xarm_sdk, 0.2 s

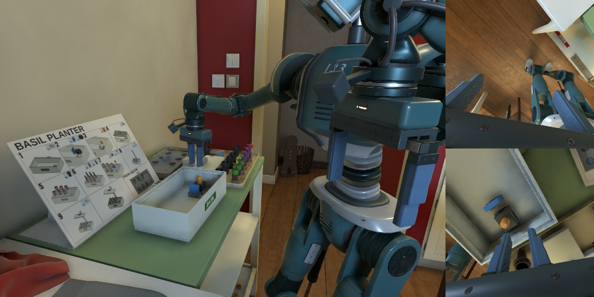R 375 -302 116, 1 0 -100, 59 -81 1, 27. L 253 329 293, 0 -1 -100, 0 -100 1, 110. Base. Camera 507 589 447, -24 -92 -30, -97 25 0
right.set_servo_cartesian([374.5, -302.2, 116.2, 179.5, -0.6, 36.1])
right.set_gripper_position(208)
left.set_servo_cartesian([252.7, 329.5, 293.0, 179.4, 0.1, 0.0])
left.set_gripper_position(850)
base.move(0.0, 0.0, 0.0)

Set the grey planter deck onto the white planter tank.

right.set_servo_cartesian([379.7, -321.5, 122.2, 179.5, -0.6, 26.6])
left.set_servo_cartesian([252.8, 329.5, 293.0, 179.4, 0.1, 0.0])
